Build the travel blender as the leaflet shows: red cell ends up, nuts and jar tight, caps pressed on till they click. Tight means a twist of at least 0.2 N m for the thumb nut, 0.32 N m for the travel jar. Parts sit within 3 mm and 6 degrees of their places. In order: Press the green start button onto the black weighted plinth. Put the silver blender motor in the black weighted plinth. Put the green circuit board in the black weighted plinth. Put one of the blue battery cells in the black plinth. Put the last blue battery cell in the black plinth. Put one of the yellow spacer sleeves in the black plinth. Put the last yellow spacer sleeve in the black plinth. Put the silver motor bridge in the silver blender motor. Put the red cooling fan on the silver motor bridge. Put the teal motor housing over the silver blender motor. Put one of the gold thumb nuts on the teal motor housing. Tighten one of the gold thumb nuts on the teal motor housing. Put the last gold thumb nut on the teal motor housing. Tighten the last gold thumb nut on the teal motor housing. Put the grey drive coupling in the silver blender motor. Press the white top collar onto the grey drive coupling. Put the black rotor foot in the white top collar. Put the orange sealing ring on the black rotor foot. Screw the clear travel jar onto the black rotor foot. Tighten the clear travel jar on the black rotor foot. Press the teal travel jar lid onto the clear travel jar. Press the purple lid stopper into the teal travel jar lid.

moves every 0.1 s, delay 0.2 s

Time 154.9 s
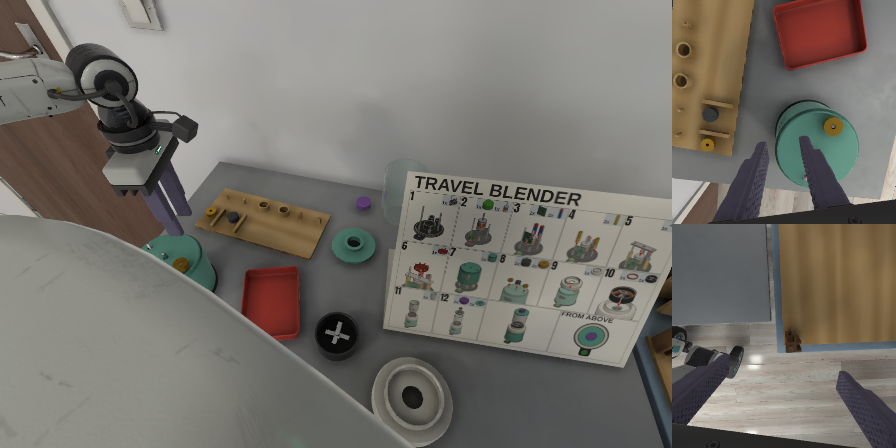C549 R620601220500600500590500456128e610534146 L428612347500600499509499400038e377535292 E536549

L497508522501455500500e507500513
L497509522500455500500e508501514
L497511522500455500500
L498514522501456501504
L497516522501456501500
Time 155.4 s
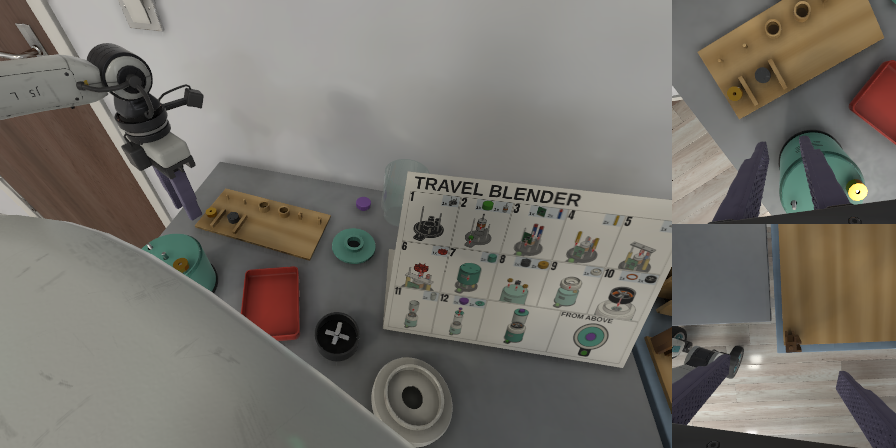C549 R620601220500600500590500456128e610534146 L427617359500600499582499443038e381536300 E536549

L497518521500455500500
L497520521501455500500
L497520522501455500503
L497520522500456500500
L497520521500456501500
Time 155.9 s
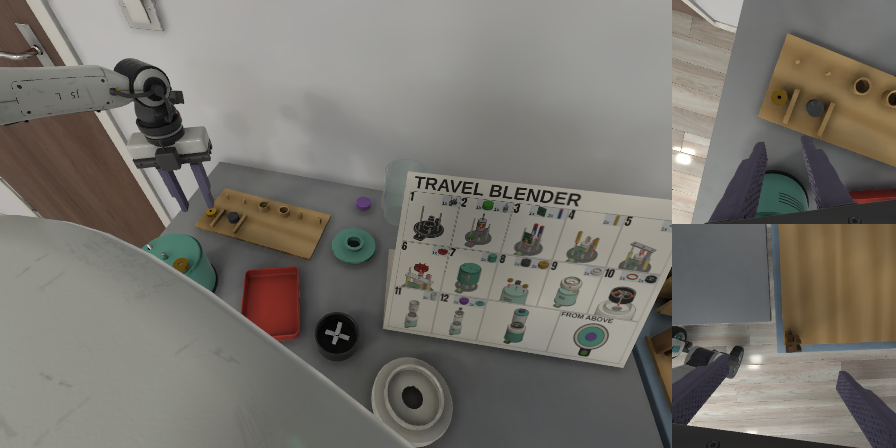C549 R620601220500600500590500456128e610534146 L425627371500600499597500526042e388537309 E536549

L497519520501459501500e515502517
L498516518501464500500
L499510514501474500500
L499508507501484501500
L499503504501493500500
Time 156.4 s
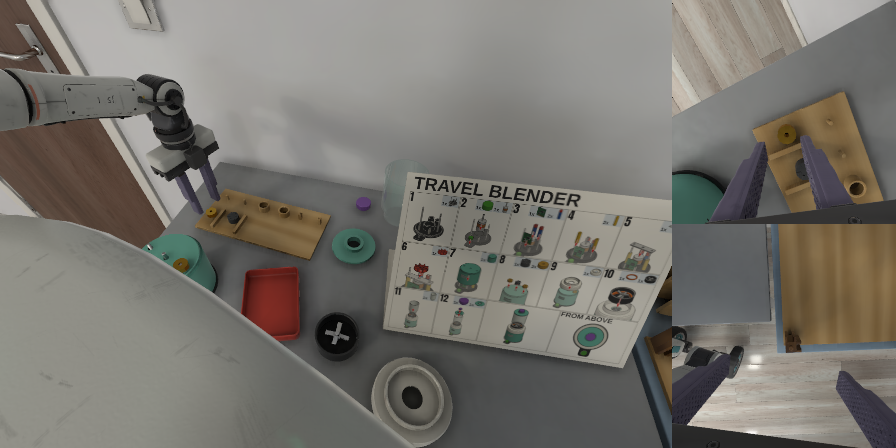C549 R620601220500600500590500456128e610534146 L424637382501600499552500586041e397539318 E536549

L499501501500498500500
hold
hold
L500507499
L499515499
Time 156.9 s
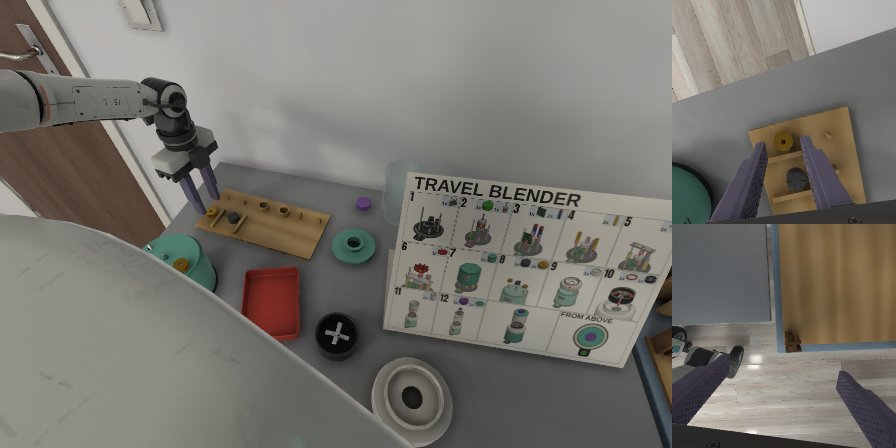C549 R620601220500600500590500456128e610534146 L423639384500600500542500591041e399540320 E536549

L499517500
L500514500
L501509500
L500504500
hold
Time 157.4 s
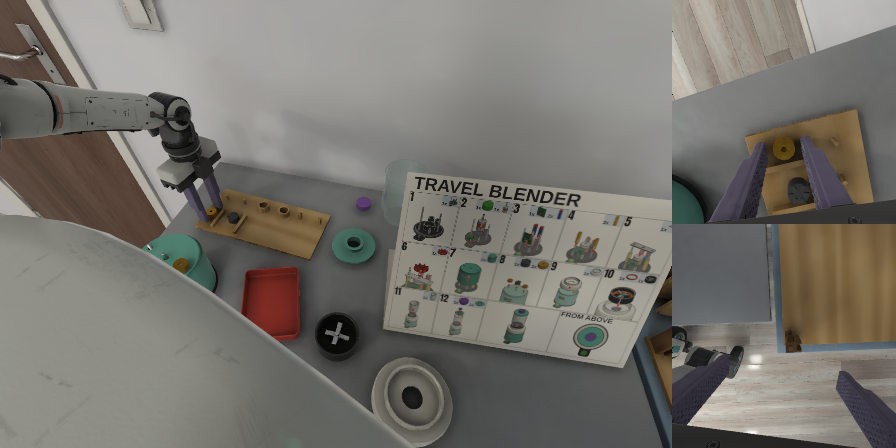C549 R620601220500600500590500456128e610534146 L423646384500600500542500591041e401542322 E536549

L500501500
L500500500500500501460
L500500500
hold
hold
hold
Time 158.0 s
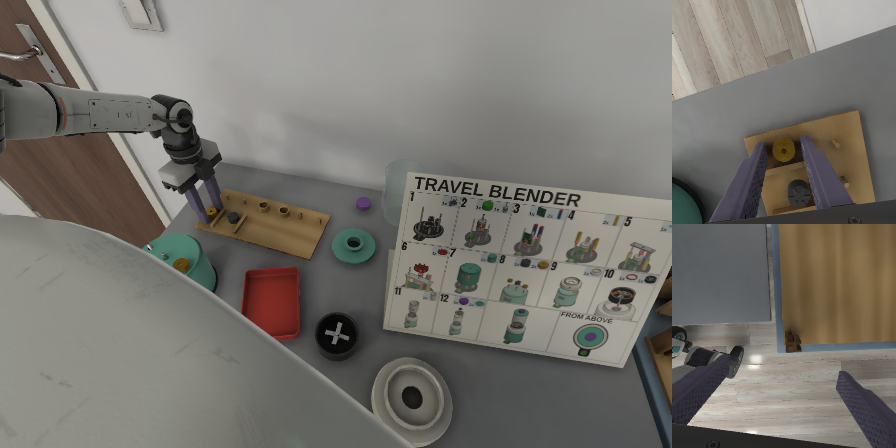C549 R620601220500600500590500456128e610534146 L423646384500600500542500591041e401542322 E536549

hold
hold
hold
L500493500
L500484499
L498473493500496500500
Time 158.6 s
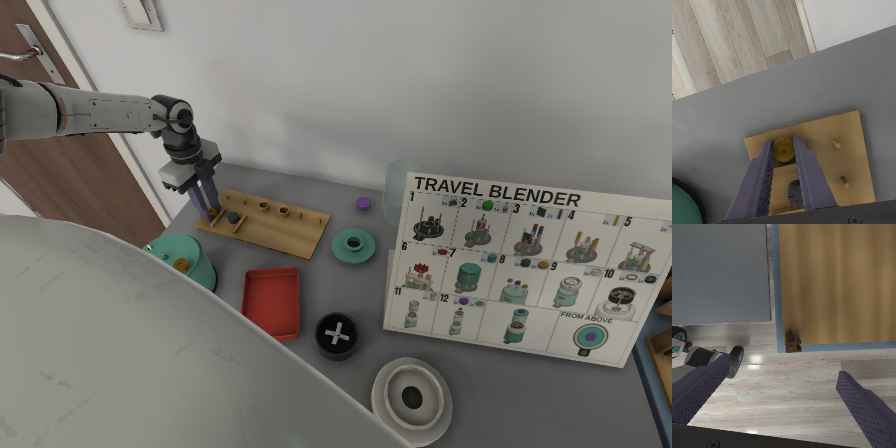C549 R620601220500600500590500456128e610534146 L423646383499600500542501591025e402542322 E536549

L496465485500490499500
L493463473500481499500
L490465462499474500500
L489466457499470500500
L488468455499469500500
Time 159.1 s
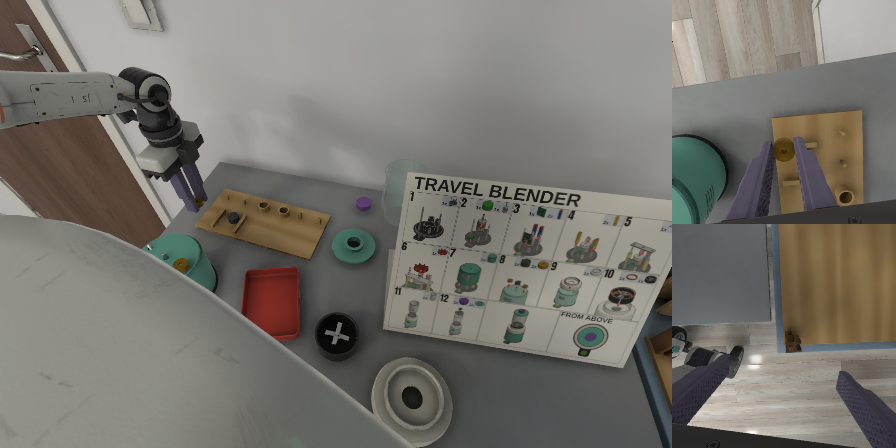C549 R620601220500600500590500456128e610534146 L421629375500600501522499598025e391537313 E536549

L487475451498467500500e475500456
L487483450498466500500e479502456
L489491456499470500500e484501461
L491497464499475499500e489499467
L494504476498484499500e494499481
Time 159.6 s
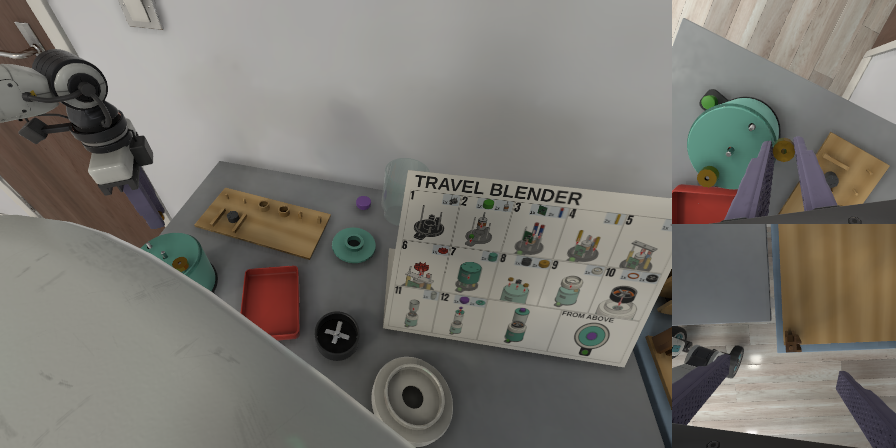C549 R620600220500600500590500456128e610534146 L414615349499600501462499592025e375535288 E536549

L497506488498492500500e497500492
L499504496499497500500
L500502499
hold
hold
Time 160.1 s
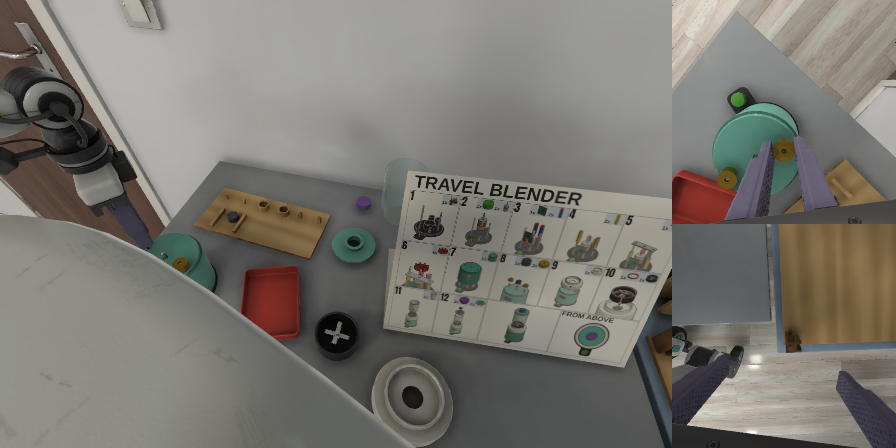C549 R620601220500600500590500456128e610534146 L412616340500600500443500582025e372535278 E536549

L500503501
L500506501
L500506501
L500506500
L500507500
L500506500501500501500
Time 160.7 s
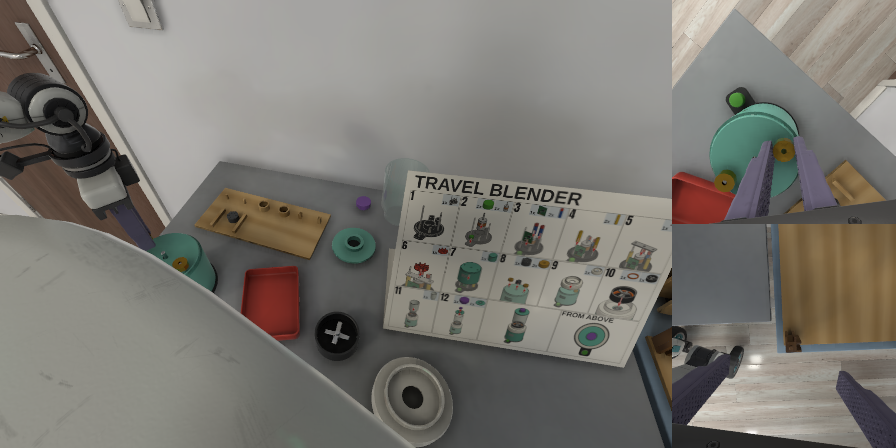C549 R620601220500600500590500456128e610534146 L412618340500600499443500582025e373535279 E536549

L500503500
L500501500
hold
hold
L500501500500524500500
L500501500500548500500e499499500
